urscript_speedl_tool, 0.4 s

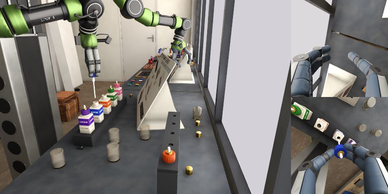R -204 141 735, 3 100 -5, 49 -6 -87, 19, tips 0 -18 144, 12 18 146, -12 18 146. L 238 197 1247, 34 94 -7, -94 34 1, 40, tips 0 29 146, 12 -28 147, -12 -28 147. Base. Camera 377, -1 32 95, 100 2 0

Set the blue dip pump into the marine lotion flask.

speedl(in_tool([0.000, -0.007, 0.136, -0.03, -0.02, 0.00]), a=5) # right
rq_move(247) # right
set_thumb([0.000, 0.000, 0.000]) # right
set_index([0.000, 0.000, 0.000]) # right
set_middle([0.000, 0.000, 0.000]) # right
speedl(in_tool([0.000, 0.000, 0.000, 0.00, 0.00, 0.00]), a=5) # left
rq_move(174) # left
set_thumb([0.000, 0.000, 0.000]) # left
set_index([0.000, 0.000, 0.000]) # left
set_middle([0.000, 0.000, 0.000]) # left
set_base([0.000, 0.000, 0.000])
